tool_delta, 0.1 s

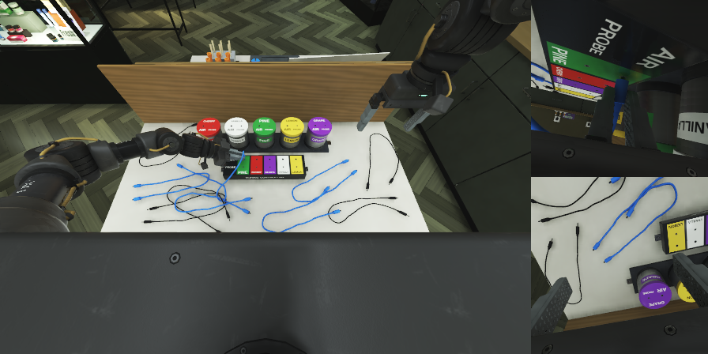R 301 337 318, 0 100 0, -100 0 0, 110. L -105 637 427, 76 61 20, -26 1 97, 12. Base. Head 0 63. Camera 709, 0 89 46, 100 0 0

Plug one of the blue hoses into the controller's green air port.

R500500500 L501502501499499500488
